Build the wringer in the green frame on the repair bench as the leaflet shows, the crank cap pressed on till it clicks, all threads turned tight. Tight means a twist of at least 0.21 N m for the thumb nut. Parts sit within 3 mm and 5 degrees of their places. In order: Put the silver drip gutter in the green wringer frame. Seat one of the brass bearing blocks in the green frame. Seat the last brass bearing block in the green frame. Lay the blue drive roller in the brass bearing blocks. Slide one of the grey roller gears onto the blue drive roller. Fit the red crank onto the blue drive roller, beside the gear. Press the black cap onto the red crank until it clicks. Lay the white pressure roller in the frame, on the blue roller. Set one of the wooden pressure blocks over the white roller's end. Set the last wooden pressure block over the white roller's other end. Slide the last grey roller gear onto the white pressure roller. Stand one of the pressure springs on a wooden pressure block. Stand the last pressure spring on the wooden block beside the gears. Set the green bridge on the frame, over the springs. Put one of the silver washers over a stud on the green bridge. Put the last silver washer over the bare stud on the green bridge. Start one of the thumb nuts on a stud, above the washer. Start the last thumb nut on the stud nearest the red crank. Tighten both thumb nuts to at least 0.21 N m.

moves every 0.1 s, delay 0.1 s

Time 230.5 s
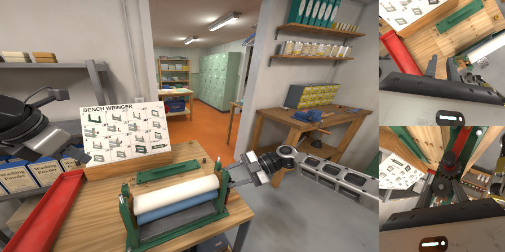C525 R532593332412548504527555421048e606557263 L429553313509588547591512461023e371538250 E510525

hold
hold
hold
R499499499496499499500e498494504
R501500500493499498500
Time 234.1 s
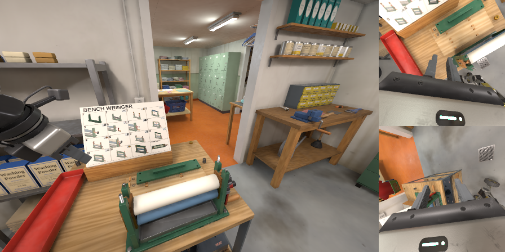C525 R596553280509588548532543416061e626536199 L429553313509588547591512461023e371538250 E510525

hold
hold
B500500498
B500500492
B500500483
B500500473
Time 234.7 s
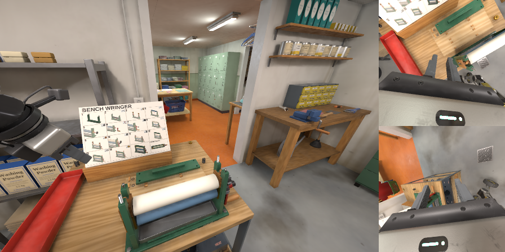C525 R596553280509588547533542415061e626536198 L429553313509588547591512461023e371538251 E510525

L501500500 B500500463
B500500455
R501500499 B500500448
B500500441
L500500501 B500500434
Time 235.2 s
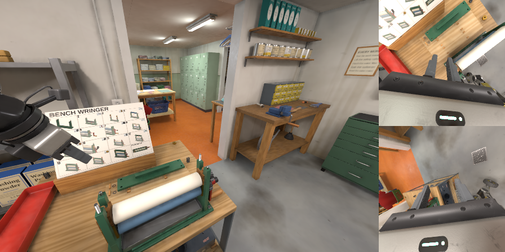C525 R596553280509588547533542415061e626536196 L429553313509588547591512461023e372537253 E510525

L501500501 B500500429
B500500425
B500500422
B500500419
B500500418
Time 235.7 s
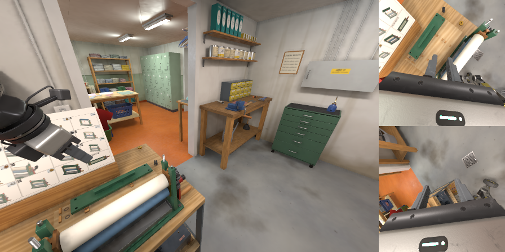C525 R596553280509588547533542415061e626536195 L429553313509588547591512461023e372537254 E510525

B500500418
B500500419
B500500420
B500500423
B500500428
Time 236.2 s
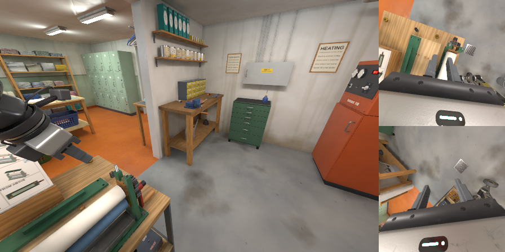C525 R596553280509588547533542415061e626536196 L429553313509588547591512461023e372537254 E510525

B500500434
B500500440
B500500446
B500500453
L499500499 B500500462
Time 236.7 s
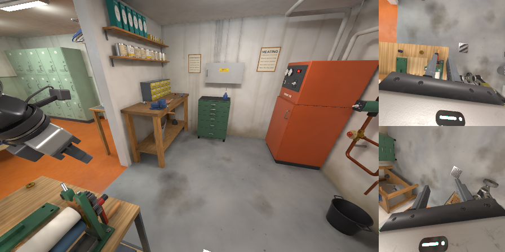C525 R596553280509588547533542415061e626536197 L429553313509588547591512461023e372537252 E510525

B500500471
R499500501 B500500480
B500500489
L499500500 B498500497
B492500500
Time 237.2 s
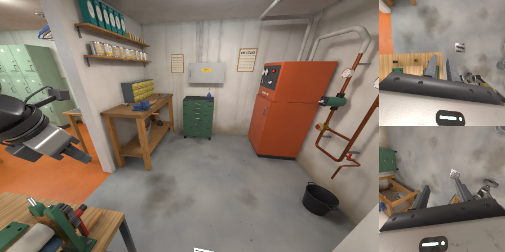C525 R596553280509588547532542415061e626536199 L429553313509588547591512461023e371538250 E510525

B483500501
B474500500
B466500499
B458500499
B451500500
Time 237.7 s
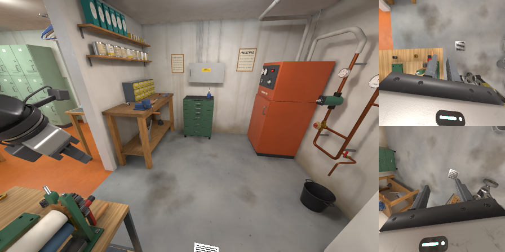C525 R596553280509588547532542415061e626536197 L429553313509588547591512461023e371538247 E510525

B445500500
B440500499
B436500499
B433500499
B430500500
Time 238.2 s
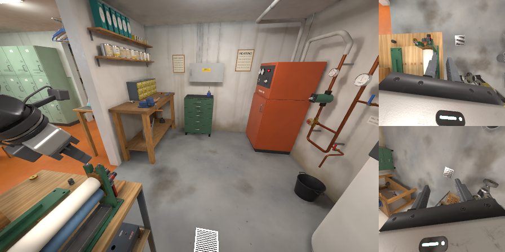C525 R596553280509588547533542415061e626536196 L429553313509588547591512461023e370538246 E510525

B429500500
B430500499
B431500499
B433500499
B437500500
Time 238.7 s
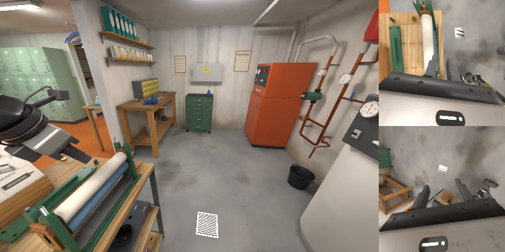C525 R596553280509588547533542415061e626536196 L429553313509588547591512461023e370538246 E510525

B442500500
B447500499
B453500499
B461500500
B469500500
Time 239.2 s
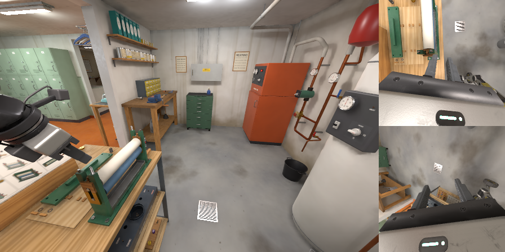C524 R596553280509588547533542415061e626536198 L429553313509588548591512461023e371538248 E510525

B477500500
B485500500
hold
B499500508
B501500523
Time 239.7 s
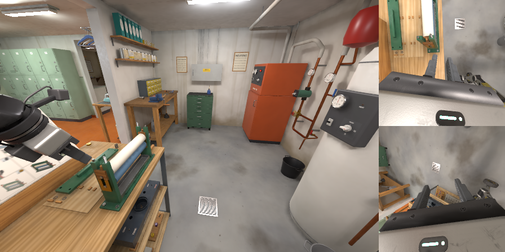C524 R596553280509588547532542415061e627536201 L429553313509587548591512461023e371538249 E510525

R499500501 L499500500 B500500540
B500500553
L499500499 B499500563
R500500501 B500500569
B500500570
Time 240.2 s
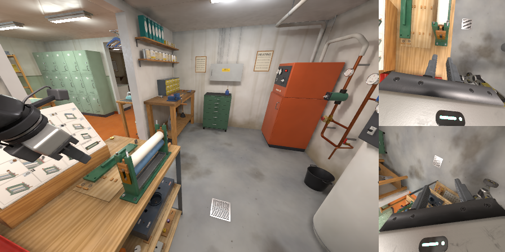C525 R596553280509588547533542415061e627536203 L429553312509588547591512461023e370538246 E510525

B500500566
B500500558
B500500547
B500500532
R500500499 B500500516
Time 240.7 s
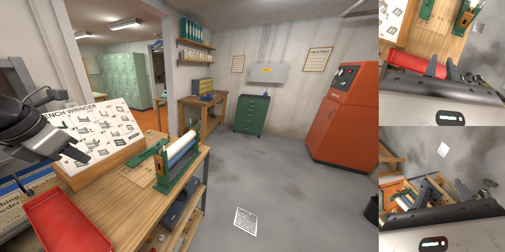C525 R596553281509588547532542415061e627536201 L429553312509588547591512461023e371538248 E510525

R501500498 L501500501 B506500504
R501500499 B520500499
B534500498
B539500499
B532500500
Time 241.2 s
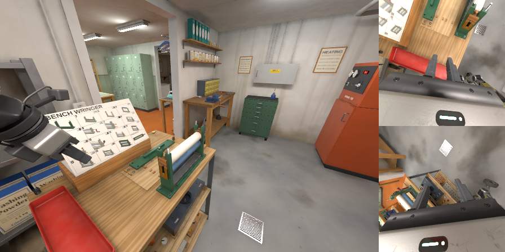C525 R596553280509588547533542415061e627536202 L429553313509588547591512461023e371538252 E510525

L500499498 B516500500
hold
hold
hold
hold
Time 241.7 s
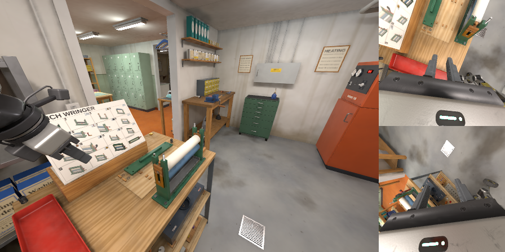C524 R596553280509588547533542415061e626536200 L429553313509588547591512461023e371538250 E510525

hold
hold
E501500
E516500
E544500
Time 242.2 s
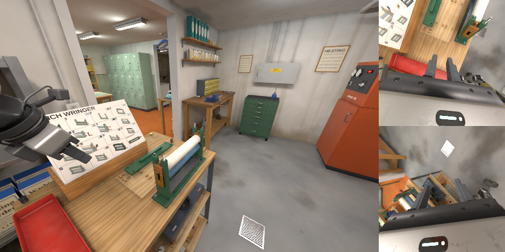C525 R596553280509588547532542415061e626536200 L429553313509588547591512461023e371538250 E510525

E574500
E592500
E588500
E564500
hold
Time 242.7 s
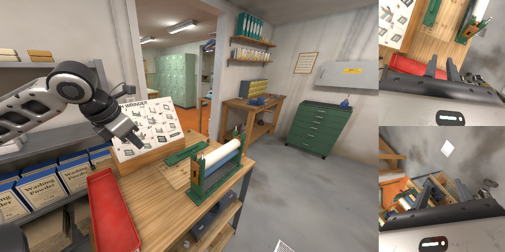C525 R611553239526588540498542409061e608536152 L469553332526588540569512429023e391538296 E533525

hold
hold
hold
hold
hold
L489508508499495500500
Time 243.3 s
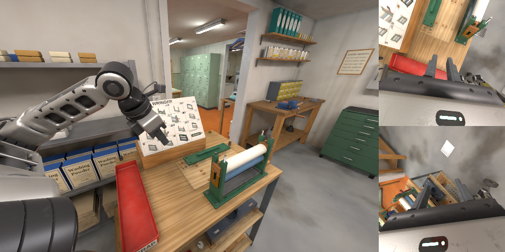C525 R612553229530588538490542410061e602536144 L478553334530588538563512424023e398538305 E537525

L477516517498490500500
L466523525498483500500
L459527529498477500500
L455530531498472500500e491520481
L454530532499469500515e493516484
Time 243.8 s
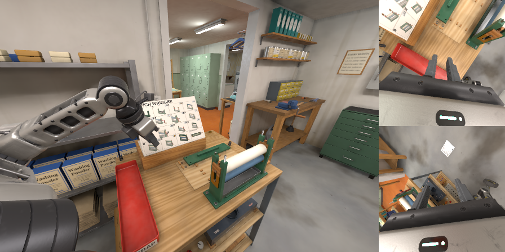C525 R612553229530588538490542410061e602536144 L462564346518589542583509444023e393548296 E537525

L454530533501468499500e496511487
L454530533502467499500e496509489
L454529532503467499500
L455529532505467498500
L455529532507468498500
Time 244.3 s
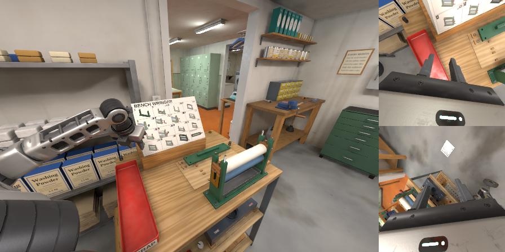C525 R612553229530588538490542410061e602536144 L438580363493588547600507500038e390551290 E537525

L454529532508471498500e500502499
L455529532508474498500e502502503
L456529532507478499500e502493507
L458529533505485499500e503483512
L459530533503493500500e504481513
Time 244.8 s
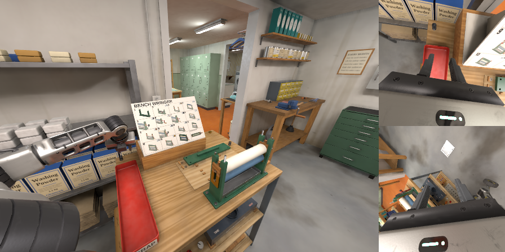C525 R612553229530588538490542410061e602536144 L414596380473583549588502547038e391548293 E537525

L460531532502498500500e507480517
L463532531e512480524
L472530528e516484527
L481526523
L489519516
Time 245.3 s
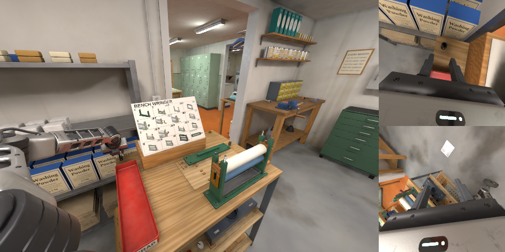C525 R612553229530588538490542410061e602536144 L395613396471582549586501550038e398540305 E537525

L495512510
L499506505
hold
L501500501
hold
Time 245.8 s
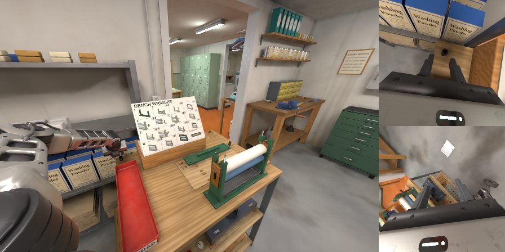C525 R612553229530588538490542410061e602536144 L393618399471582549587500550038e401540309 E537525

hold
hold
L500509509e511503510
Re501502501 L500518517e521508521
L497522518500499500500
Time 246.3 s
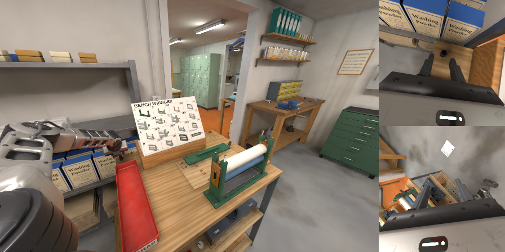C525 R612552229530588538490542410061e603536144 L393621403471582550587500550038e406540313 E537525

L494521514
L494515510
L497510506501501500500
L499505503
hold
